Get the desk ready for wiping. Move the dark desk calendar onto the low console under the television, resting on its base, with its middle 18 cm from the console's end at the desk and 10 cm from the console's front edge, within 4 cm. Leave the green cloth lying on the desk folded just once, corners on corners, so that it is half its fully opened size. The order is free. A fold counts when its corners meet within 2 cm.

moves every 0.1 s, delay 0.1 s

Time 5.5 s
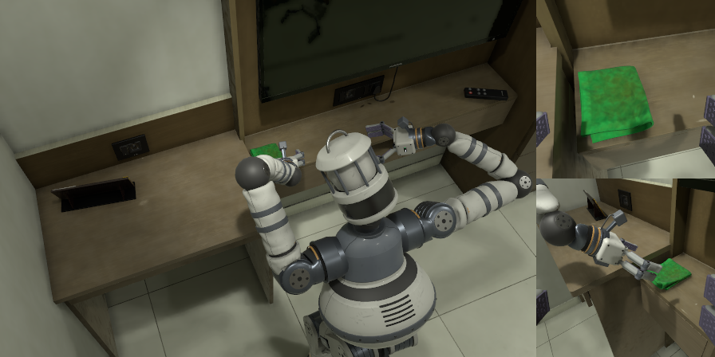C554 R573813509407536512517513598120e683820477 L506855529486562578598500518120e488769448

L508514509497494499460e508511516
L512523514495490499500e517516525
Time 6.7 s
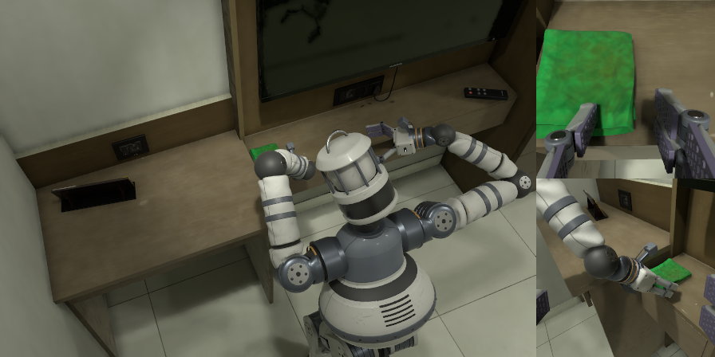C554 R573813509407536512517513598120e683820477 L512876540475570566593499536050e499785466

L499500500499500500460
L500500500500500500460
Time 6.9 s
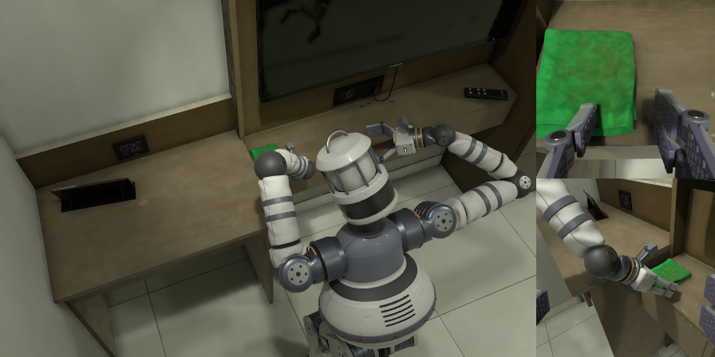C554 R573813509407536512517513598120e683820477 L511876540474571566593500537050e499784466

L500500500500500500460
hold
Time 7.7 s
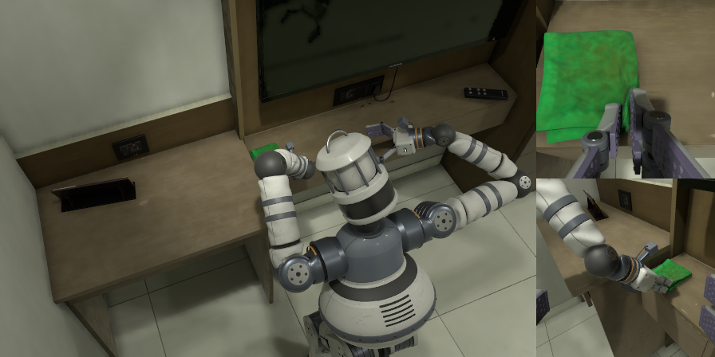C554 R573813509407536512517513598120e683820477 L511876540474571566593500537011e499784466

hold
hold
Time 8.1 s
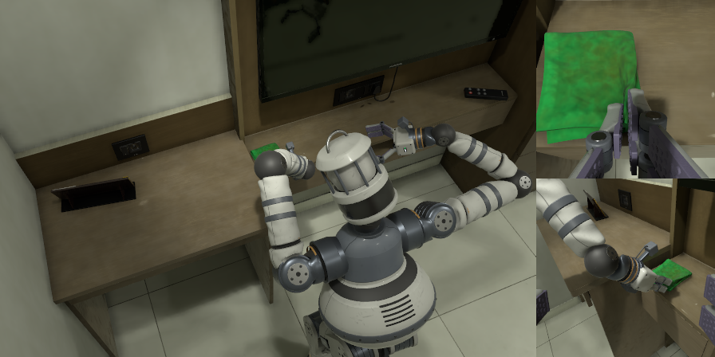C554 R573813509407536511517513598120e683820477 L511874540474571566593500537004e499783465

L497464503501501503500e506476485
L496458503500501504500e505475482
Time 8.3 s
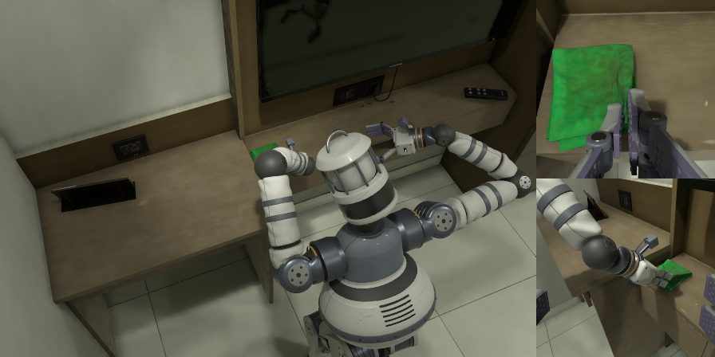C554 R573813509407536511517513598120e683820477 L511869540474570566593501536004e499781464

L495454503500502505500e492480482
L494454501500503506500e477488483
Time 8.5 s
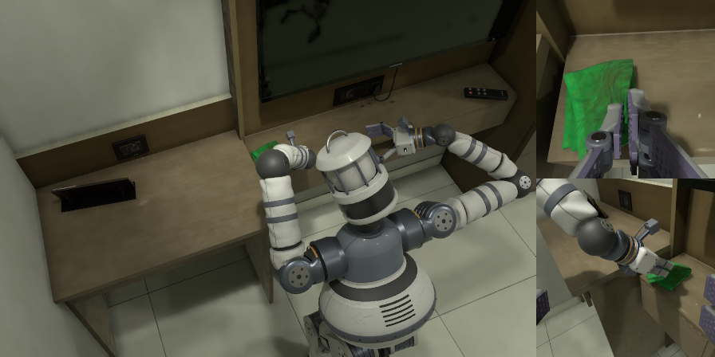C554 R573813509407536511517513598120e683820477 L510857541472569567594505534004e499774458

L492451499500504508500e471493483
L491449498500506510500e471496483
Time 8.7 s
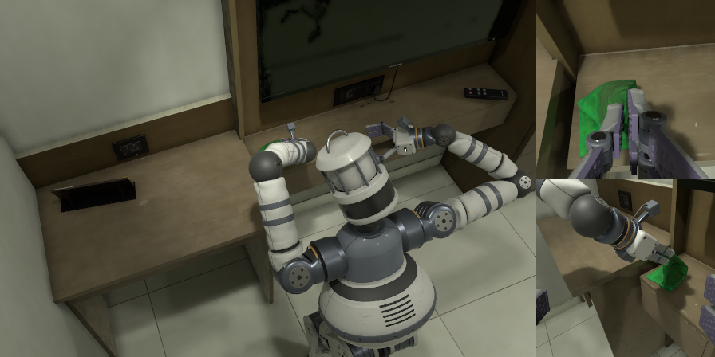C554 R573813509407536511517513598120e683820477 L509849541471568567594508532004e496772456

L490447496499508512500e472497482
L488447495499509514500e473499483
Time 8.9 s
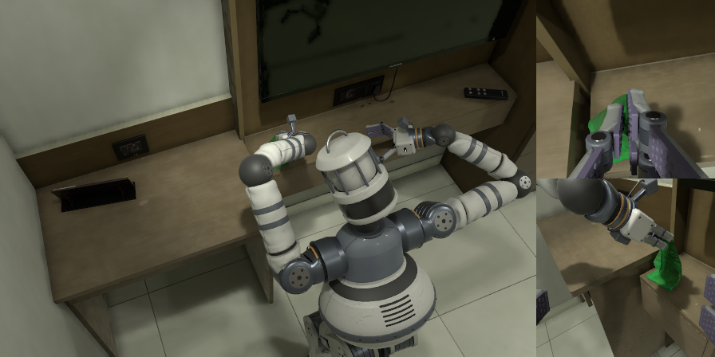C554 R573813509407536511517513598120e683820477 L506835539469565569595518526004e487771450

L486451492498511514500e472503484
L485455491498512515500e472506485
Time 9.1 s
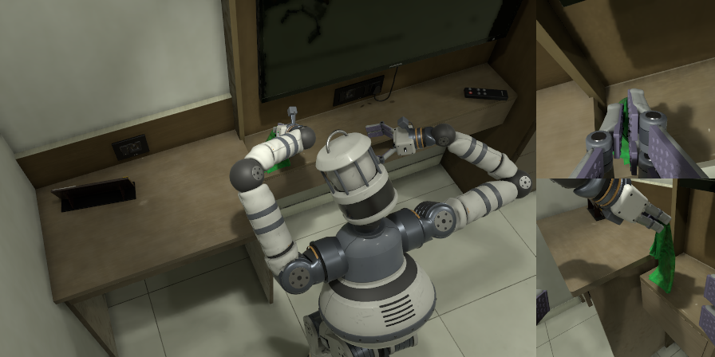C554 R573813509407535511517513598120e683820477 L504824538468563570594528518004e481771446

L484463489497512515500e473509486
L483470487497512514500e475510486
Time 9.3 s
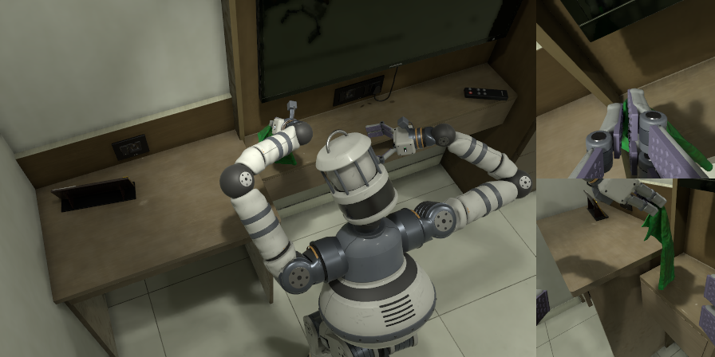C554 R573813509407536511517513598120e683820477 L500816535468562572592538509004e475773443

L482476486496512513500e475512486
L481478486496513514500e476513487
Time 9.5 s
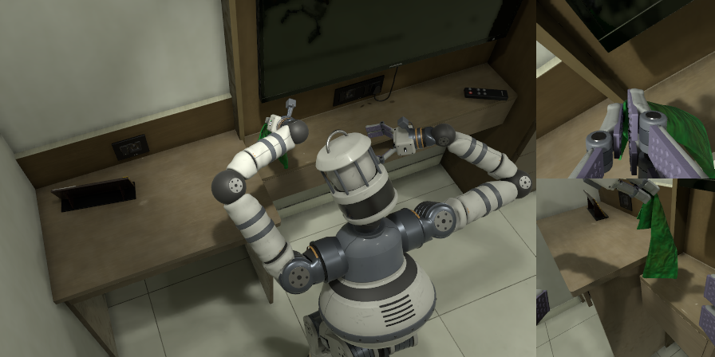C554 R573814509407536511517513598120e683820477 L498811533468561573589545502004e472774441

L482481486495513514500e478514488
L482482486495513513500e480515489
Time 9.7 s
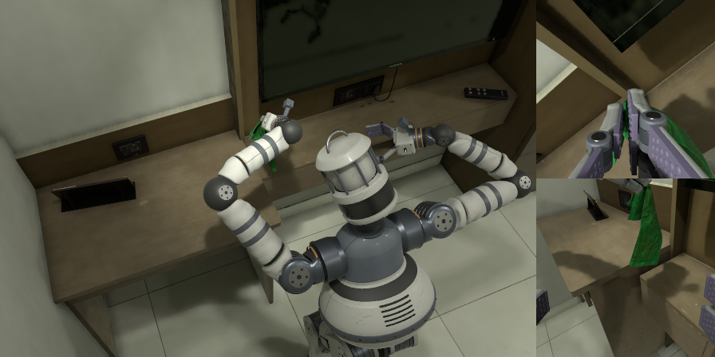C554 R573813509407536511517513598120e683820477 L493806529470560574583555489004e465778437

L480483487496513513500e481514487
L478484491496513513500e485509486
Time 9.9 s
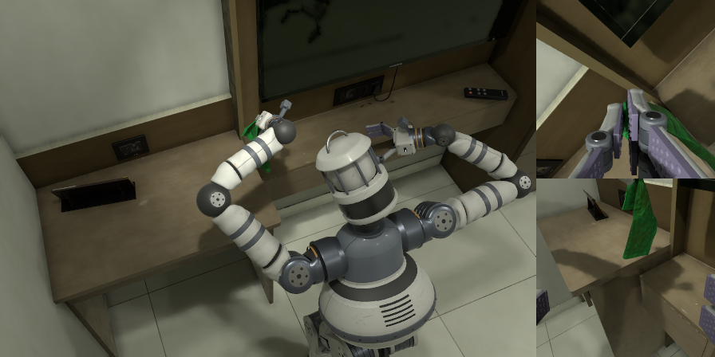C554 R573813509407536511517513598120e683820477 L489802526472560575576562479004e461781434

L476488497496513513500e488508487
L473492503497513513500
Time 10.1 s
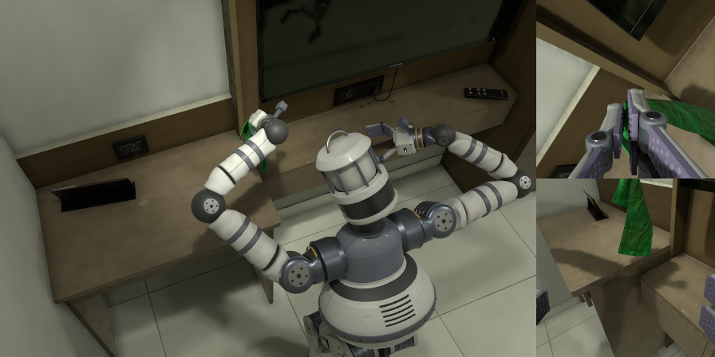C554 R573813509407536511517513598120e683820477 L484799525474560576567568470004e458783431

L469496509498514513500
L468499513498514512500
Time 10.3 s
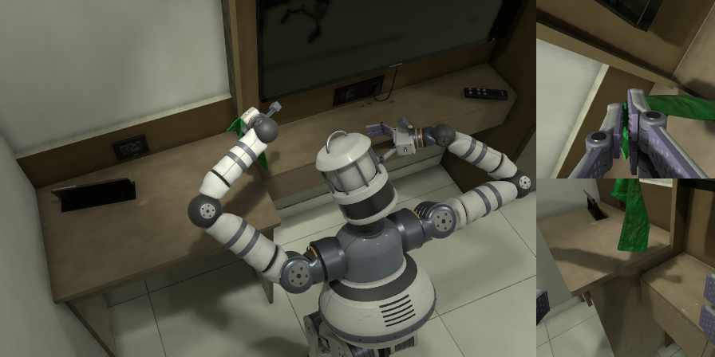C554 R573813509407536511517513598120e683820477 L480798526475559577560572464004e457784430

L467501515498514512500
L466502516498515512500
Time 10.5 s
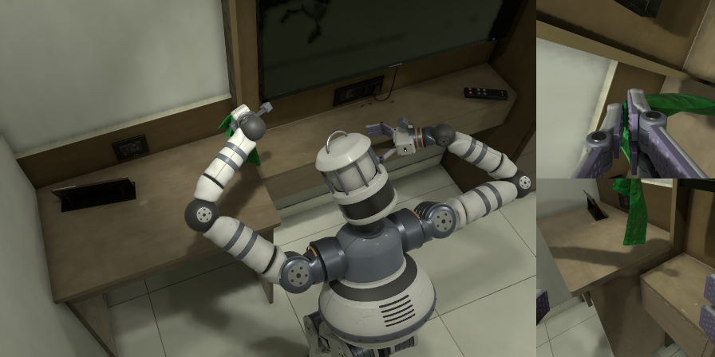C554 R573813509407536512517513598120e683820477 L471798529479559578547576455004e454787428

L465502517498515512500
L466501517499514512500
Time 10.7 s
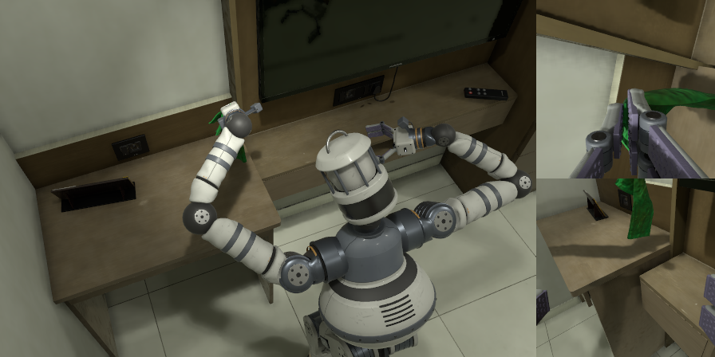C554 R573813509407536512517513598120e683820477 L463799533483559579535578449004e453790428

L467501517499514512500
L469502515499513512500
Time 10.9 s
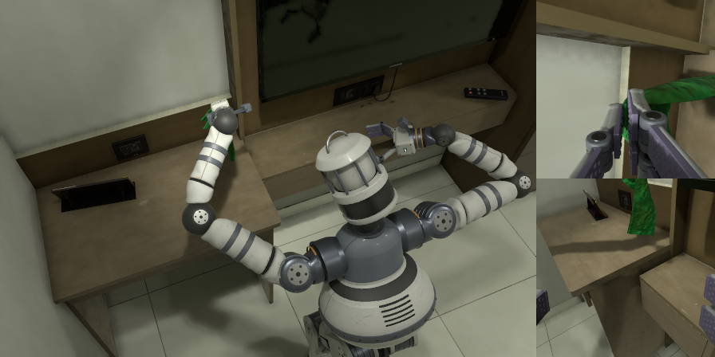C554 R573813509407536512517513598120e683820477 L458799535486559580526580446004e452791428

L475501512499511510500
L483501509499507507500
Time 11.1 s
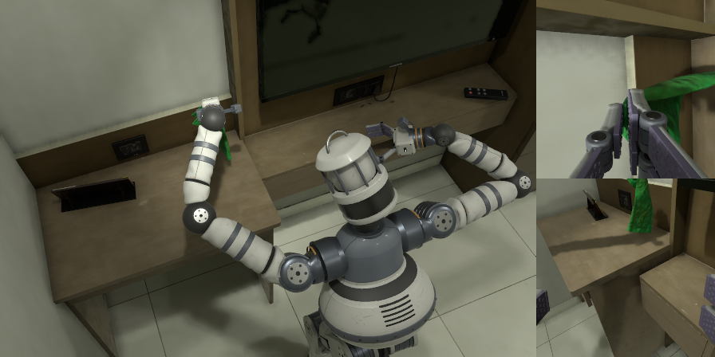C554 R573813509407536512517513598120e683820477 L450799539489559580512581442004e452793431

L491500505500504504500
L497500502
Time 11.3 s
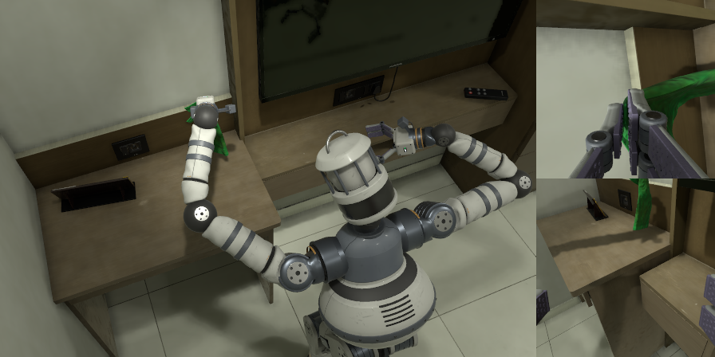C554 R573813509407536512517513598120e683820477 L448799540490559580508581442004e453793432

hold
hold
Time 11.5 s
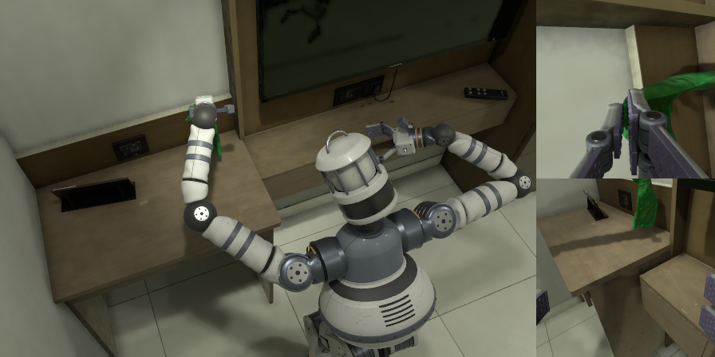C554 R573813509407536512517513598120e683820477 L448799540490558581507581442004e453793432

hold
hold
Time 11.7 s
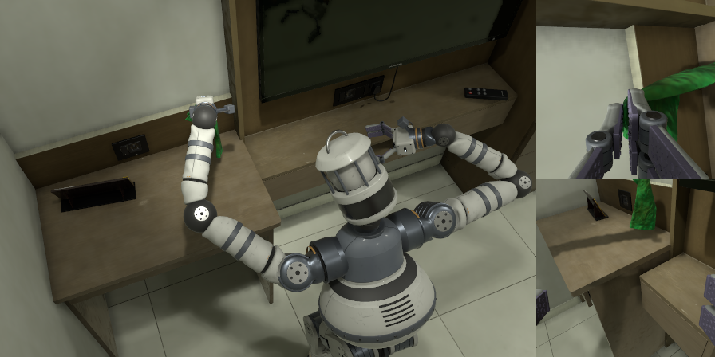C554 R573813509407536512517513598120e683820477 L448799540490558581507581442004e453793432

hold
hold
